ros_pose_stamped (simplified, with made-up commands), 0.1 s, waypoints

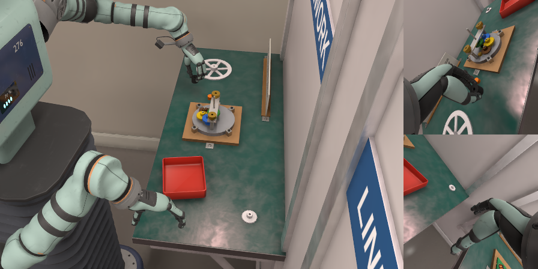R 408 -114 164, 0 0 -100, 96 26 0, 81, tips 13 -10 103, 18 89 104, 3 90 105. L 328 538 69, 1 0 -100, -92 40 -1, 16, tips 13 -24 105, 20 -54 105, 5 -52 106. Base. Camera 614 -592 928, -16 70 -70, 97 23 1
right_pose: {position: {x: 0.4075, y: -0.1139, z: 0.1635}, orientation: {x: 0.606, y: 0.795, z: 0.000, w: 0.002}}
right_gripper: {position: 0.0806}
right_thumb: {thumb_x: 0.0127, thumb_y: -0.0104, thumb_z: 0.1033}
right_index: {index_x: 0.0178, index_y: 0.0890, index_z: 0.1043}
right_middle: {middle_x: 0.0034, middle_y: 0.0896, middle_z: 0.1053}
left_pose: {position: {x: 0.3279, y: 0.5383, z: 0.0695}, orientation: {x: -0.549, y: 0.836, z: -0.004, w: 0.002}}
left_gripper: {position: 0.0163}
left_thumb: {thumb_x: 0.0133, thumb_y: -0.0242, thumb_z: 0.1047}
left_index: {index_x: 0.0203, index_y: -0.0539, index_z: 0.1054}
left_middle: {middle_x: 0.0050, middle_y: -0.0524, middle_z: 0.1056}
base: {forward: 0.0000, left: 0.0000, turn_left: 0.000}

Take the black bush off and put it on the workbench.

right_pose: {position: {x: 0.4072, y: -0.1142, z: 0.1634}, orientation: {x: 0.600, y: 0.800, z: 0.000, w: 0.002}}
right_thumb: {thumb_x: 0.0126, thumb_y: -0.0103, thumb_z: 0.1033}
right_middle: {middle_x: 0.0034, middle_y: 0.0895, middle_z: 0.1053}
left_pose: {position: {x: 0.3256, y: 0.5418, z: 0.0217}, orientation: {x: -0.543, y: 0.840, z: 0.001, w: 0.002}}
left_gripper: {position: 0.0016}
left_thumb: {thumb_x: 0.0141, thumb_y: -0.0358, thumb_z: 0.1018}
left_index: {index_x: 0.0194, index_y: -0.0490, index_z: 0.1041}
left_middle: {middle_x: 0.0047, middle_y: -0.0456, middle_z: 0.1028}
base: {forward: 0.0003, left: -0.0005, turn_left: 0.000}
